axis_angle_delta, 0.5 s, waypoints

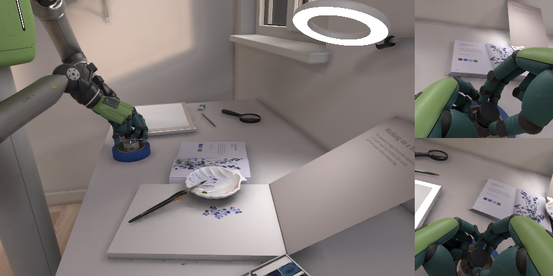R 348 117 72, -6 34 -94, 98 17 1, 21, tips 13 29 124, 25 66 125, 6 63 125, -10 43 56, -22 42 51. L 351 120 43, 26 -72 -64, -94 -34 0, 41, tips 15 -8 124, 15 -86 125, 6 -44 71, -10 -40 62, -22 -39 57. Camera 788 -635 385, -24 90 -37, 97 24 -3

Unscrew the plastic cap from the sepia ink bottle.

right position: 0.8 -1.5 -0.1; rotation: 0.69 -0.63 0.35 0.1; gripper: 0.5; thumb: 0.4 1.5 -0.4; index: -0.2 -0.9 -0.3; middle: 0.0 -0.6 -0.2; ring: 0.0 0.0 0.0; little: 0.0 0.0 0.0
left position: 0.0 0.0 0.0; gripper: 4.0; thumb: 0.0 -0.1 0.0; index: -0.1 0.1 0.0; middle: 0.0 0.0 0.2; ring: 0.0 0.0 0.3; little: 0.0 0.0 0.2
